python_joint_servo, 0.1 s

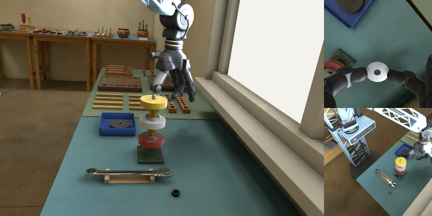R joints 16 42 41 92 -31 58 -6, 768 137 148, 0 0 -100, 77 64 0, 34, tips 0 -31 159, 30 103 173, 0 26 160, -30 95 176. Torso joints 472. Camera 617 -749 441, 14 93 -34, 99 -12 8
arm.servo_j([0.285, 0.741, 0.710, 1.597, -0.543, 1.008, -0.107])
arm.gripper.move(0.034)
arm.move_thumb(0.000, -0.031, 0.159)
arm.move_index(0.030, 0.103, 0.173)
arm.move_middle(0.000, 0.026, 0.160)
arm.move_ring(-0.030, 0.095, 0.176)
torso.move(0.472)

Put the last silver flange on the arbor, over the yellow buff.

arm.servo_j([0.354, 0.672, 0.748, 1.611, -0.500, 1.064, -0.162])
arm.gripper.move(0.019)
arm.move_thumb(0.000, -0.021, 0.155)
arm.move_index(0.030, 0.108, 0.170)
arm.move_middle(0.000, 0.012, 0.153)
